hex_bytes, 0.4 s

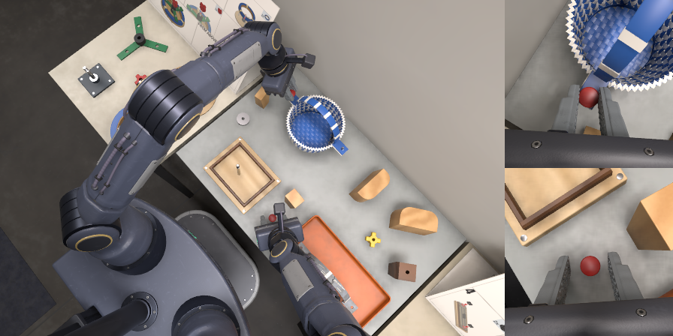R 57 980 68, -11 88 46, 97 0 23, 40. L 106 899 398, 38 91 -15, -36 -1 -93, 20. Base. Camera 1805, 0 98 21, 100 0 0

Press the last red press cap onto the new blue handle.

7EB7FC82D8057F5802FFF800800800800800800FFF800800800
